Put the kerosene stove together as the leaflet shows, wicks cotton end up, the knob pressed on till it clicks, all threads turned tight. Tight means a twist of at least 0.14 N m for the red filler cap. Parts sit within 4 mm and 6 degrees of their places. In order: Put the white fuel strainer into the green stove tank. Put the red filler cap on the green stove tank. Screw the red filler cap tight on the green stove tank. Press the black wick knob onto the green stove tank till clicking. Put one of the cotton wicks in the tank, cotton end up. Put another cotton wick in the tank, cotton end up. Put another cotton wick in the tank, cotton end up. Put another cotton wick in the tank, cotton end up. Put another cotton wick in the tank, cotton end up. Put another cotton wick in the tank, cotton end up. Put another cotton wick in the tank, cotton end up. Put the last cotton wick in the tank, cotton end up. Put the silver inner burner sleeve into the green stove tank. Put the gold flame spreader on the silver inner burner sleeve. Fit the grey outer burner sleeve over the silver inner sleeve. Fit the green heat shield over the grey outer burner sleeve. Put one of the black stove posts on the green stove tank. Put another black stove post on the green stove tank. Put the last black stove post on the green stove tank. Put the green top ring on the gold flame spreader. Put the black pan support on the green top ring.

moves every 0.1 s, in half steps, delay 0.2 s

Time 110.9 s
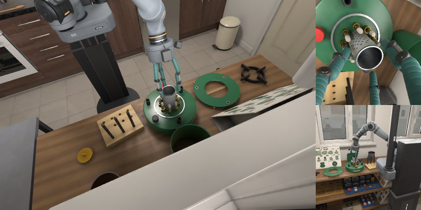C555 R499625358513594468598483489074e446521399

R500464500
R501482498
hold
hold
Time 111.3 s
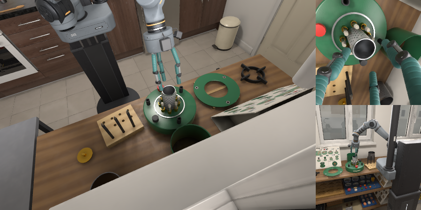C555 R499616359513594468598483489074e443515400

hold
R469504482502500501460
R436506465506500502460
R413506450507502500460
R405508447508500503460
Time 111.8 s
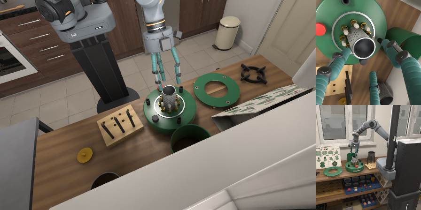C555 R497616357512594468598484489074e441515399

R405510447508500503466
R405510447508500503500
R403508446508500503500
R402506447509500504500
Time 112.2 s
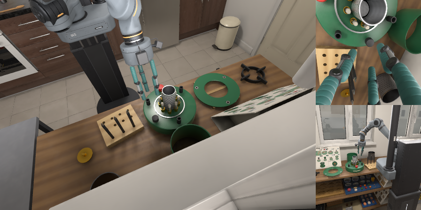C555 R477617346511596473598486488045e429512391

R405508447509500504500
R405510447508500503500
R403508446508500503500
R403508446508502503500
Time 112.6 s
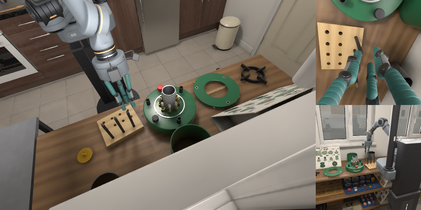C555 R456619335508597479598489487028e417511383

R405508447508502503500
R405510447508500503500
R405510447506500505500
R405516447506500505500e447532461
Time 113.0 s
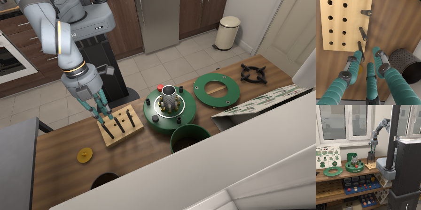C555 R435621323506599485599491486028e405513374

R410528451508500503500
R415546454506500502500
R428566459505500504500
R442584467506500505500
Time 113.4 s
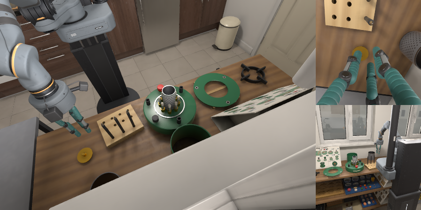C555 R415625312504600491599495485028e394520365

R461596476506500505500
R475602484505500504500
R486592492503500502500
R494574495502500501500
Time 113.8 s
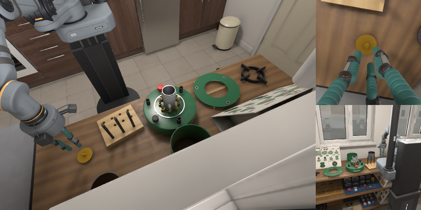C555 R402642305502600497599498485028e389535355

R501542498
R501514498499500502500
hold
hold
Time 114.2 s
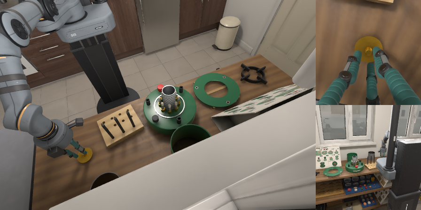C555 R400657304501600500599500485028e390548350

R502512501
R502524501
R502532501
R501532498
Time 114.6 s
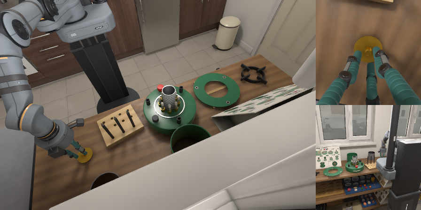C555 R400658304500600500599500485028e390549350

R500522500
hold
hold
hold
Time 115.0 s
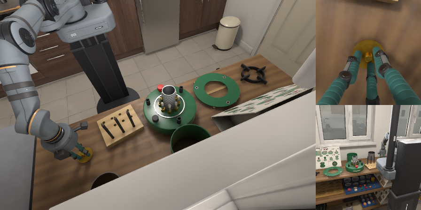C555 R400665304500600500599500485028e391554349

R500500500500500500482
hold
hold
hold
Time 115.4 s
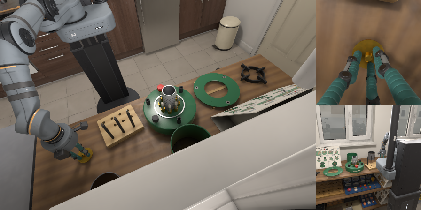C555 R400665304500600500599500485028e391553349

hold
hold
R500494500500500500495
R500462500500500500504
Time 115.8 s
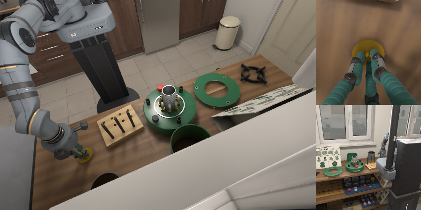C555 R400665304500600500599500485015e391554349

R500426500
R500400503
R500390503
R500386503
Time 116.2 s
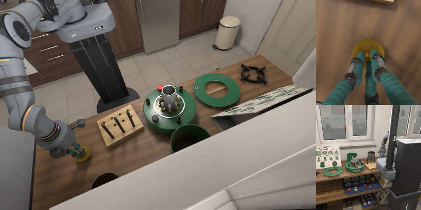C555 R400657304500600499599500485015e390547350

R506388505
R522394514
R544406525
R570436537
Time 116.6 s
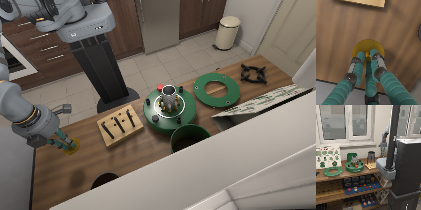C555 R401633304500600499599500485015e389530356

R590468549e546474532
R600488554
R600496554
R601496555
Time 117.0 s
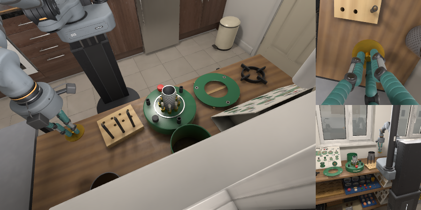C555 R411619310500600499599500485015e396521363

R601496555501500498500
R600496554
R600498554
R601498555
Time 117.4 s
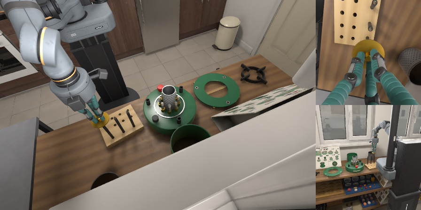C555 R436618323500600500599500485015e409518369

R601498555
R598496555
R597496554
R598496553
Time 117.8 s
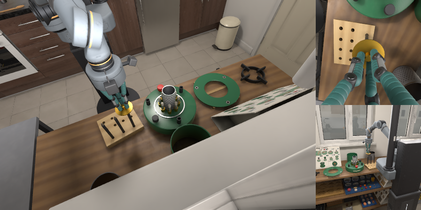C555 R457617335500600500599500485015e423518375

R601498552
R600498554
R598496553
R585496546
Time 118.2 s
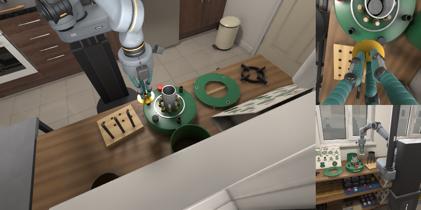C555 R476616345500600500599500485015e437521382

R569498538e543528522
R539500521e520518513
hold
hold
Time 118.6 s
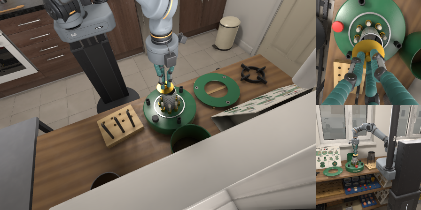C555 R497616357499600500599501485015e450526388

R498498499501500498500
hold
R500502500
R502510497
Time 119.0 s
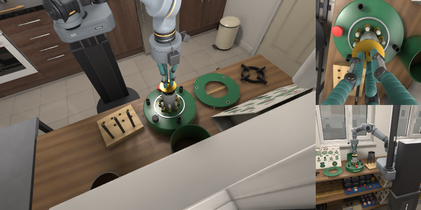C555 R499616358500600500599500485015e451527388

R504520495
R504528498
R503528500
R500516500
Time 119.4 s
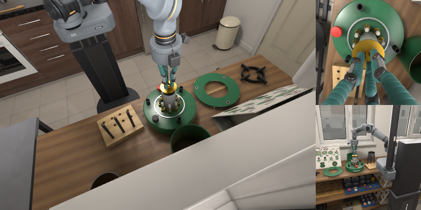C555 R499617357500600500599500485015e451528388

R500504500
hold
hold
R500500500500500500540
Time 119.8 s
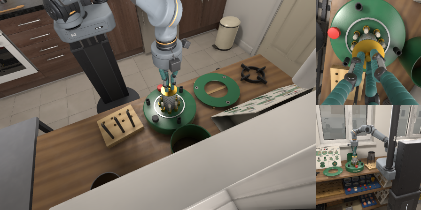C555 R500622357500600500599500485015e452530387

R500500500500500500540
R500500500500500500540
R500500500500500500540
R500500500500500500540
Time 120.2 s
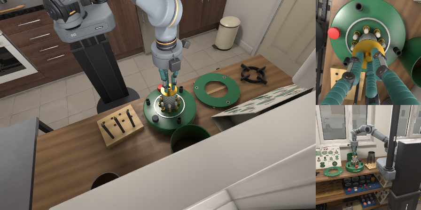C555 R500622357500600500599500485024e452530387

R500500500500500500540
R500500500500500500540
R500500500500500500540
R500500500500500500540
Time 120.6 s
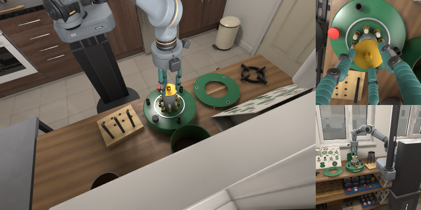C555 R500622357500600500599500485059e452530387

R500500500500500500540
R500500500500500500540
R500500500500500500538
hold
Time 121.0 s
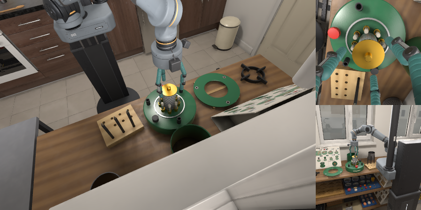C555 R500622357500600500599500485095e452530387

hold
hold
hold
hold
